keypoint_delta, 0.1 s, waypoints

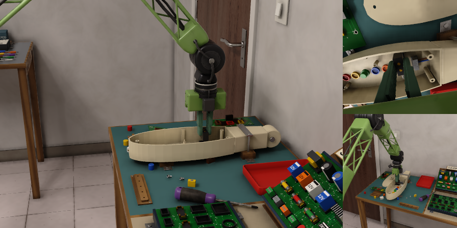R 99 559 1278, 0 100 0, 98 0 20, 15. Base. Camera 1414, 0 36 93, 100 0 0

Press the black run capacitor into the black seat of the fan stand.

R500510500515501503485501497 B500500500
